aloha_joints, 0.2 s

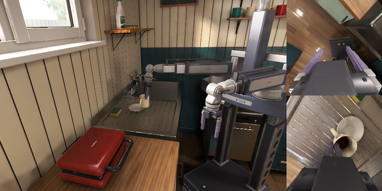R joints 35 53 66 4 -81 -25, 516 -474 1031, 17 -3 -99, -18 -98 0, 6. L joints -7 5 14 0 -90 7, 466 118 1028, 0 0 -100, 0 -100 0, 80. Torso joints 777. Camera 1139 614 1564, -45 -81 -38, -87 49 -4
[-0.123, 0.005, 0.014, 0.000, -1.572, 0.123, 1.00, 0.607, 0.053, 0.066, 0.072, -1.418, -0.436, 0.07, 0.777]

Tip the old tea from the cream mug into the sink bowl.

[-0.123, 0.005, 0.014, -0.001, -1.571, 0.123, 1.00, 0.714, 0.048, 0.061, 0.069, -1.413, -0.456, 0.00, 0.777]
